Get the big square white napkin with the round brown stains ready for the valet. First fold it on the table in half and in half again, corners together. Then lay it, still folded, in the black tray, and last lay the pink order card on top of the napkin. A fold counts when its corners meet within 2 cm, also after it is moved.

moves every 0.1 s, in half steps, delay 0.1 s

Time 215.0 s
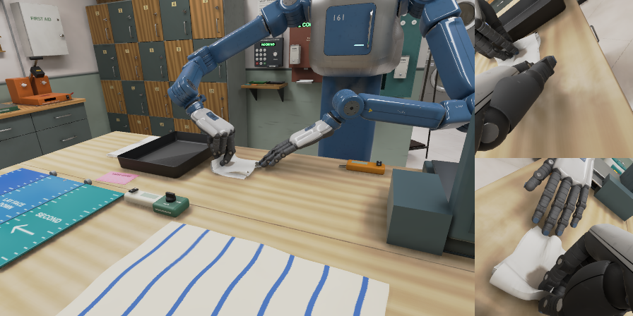C521 R483594498500600500589500455001t522552678i534574679m509575679r486561579l469559572e462513615 L557605492499600500598501479042t579353605i538296637m506282644r475294638l444326620e695556484

hold
hold
L503500500
Lm499501502
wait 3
L502500504m500502502
L502500507
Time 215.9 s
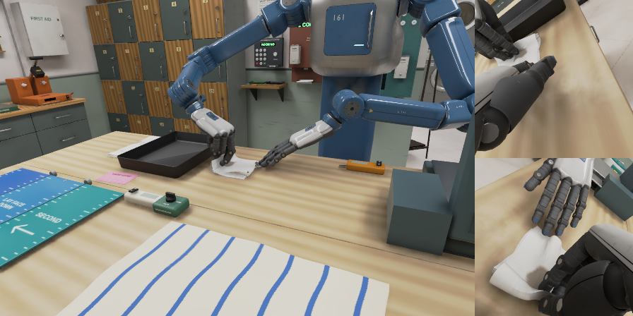C521 R483594498500600500589500455001t522552678i534574679m509575679r486561579l469559572e462513615 L557605492499600500598501479042t579353605i538296637m506282645r475294638l444326620e696556484

L503498508
L503498508
L503500508
L503500508m501502501
L503500508
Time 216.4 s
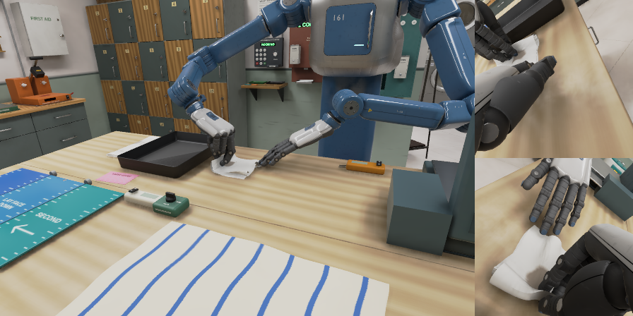C521 R483594498501600500589500455001t522552678i534574679m509575679r486561579l469559572e462513615 L557605494499600500598501479042t579353605i538296637m505282645r475294638l444326620e696556485

L503500508
Lm501501501
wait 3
Lm501501502
hold
Lm501501502
hold
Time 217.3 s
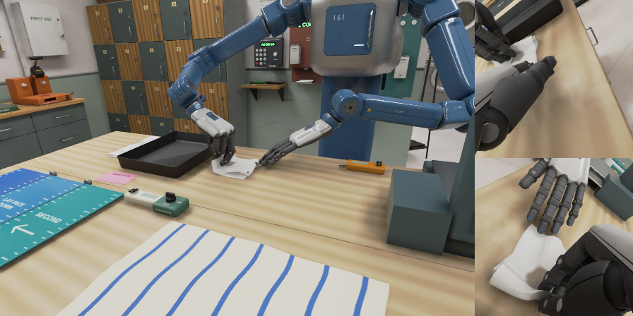C521 R483594498500600500589500455001t522552678i534574679m509575679r486561579l469559572e462513615 L557605495499600500598501479042t579353605i538296637m506282645r475294638l444326620e696556486

hold
L503500503
L503500506
L502500507
L502498507
L502498507
L502500507
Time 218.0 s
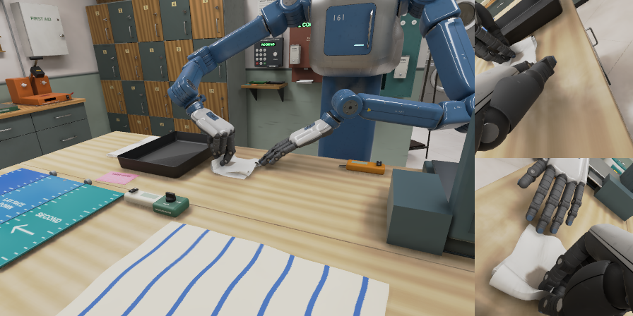C521 R483594498500600500589500455001t522552678i534574679m509575679r486561579l469559572e462513615 L557605496499600500598501479042t579353605i538296637m506282645r475294638l444326620e696557486

L502500507
L502500507
hold
hold
hold
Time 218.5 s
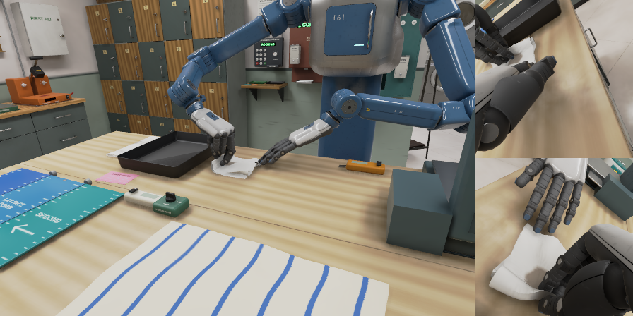C521 R483594498500600500589500455001t522552678i534574679m509575679r486561579l469559572e462513615 L557605498499600500598502479042t579353605i538296637m506282645r475294638l444326620e696557487

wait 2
L503474500
L500450494500502497500
L488444465499512499500m500501500
L478456434499522499500m499499499
L473466411501530499500
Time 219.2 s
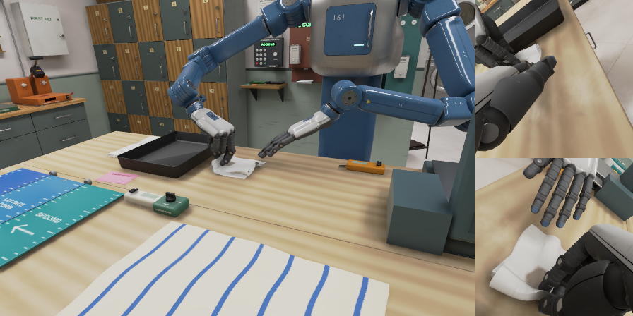C521 R483594498500600500589500455001t522552678i534574679m509575679r486561579l469559572e462513615 L555596493499600499596501473041t579353605i538296637m507284646r475294638l444326620e694554482

L470474402501532499500
L468476401500532500500
L470476402500530500500
L470476402500530500500
L470478402500530500500
